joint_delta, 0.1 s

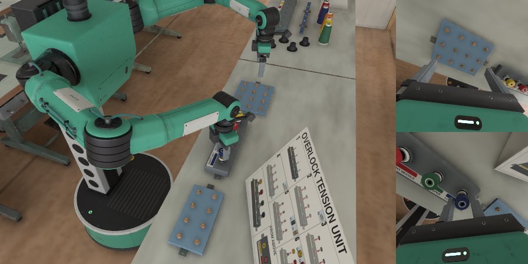R joints 97 27 -107 93 -85 76 -164, 611 -97 79, 1 -1 -100, 75 -66 1, 35. L joints 98 54 -96 92 -85 90 -126, 627 346 169, 0 0 -100, 27 -96 0, 110. Torso joints 631. Base. Camera 799 -753 848, -28 66 -70, 93 37 -2

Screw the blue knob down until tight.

R500499500498502502496500 B500500500
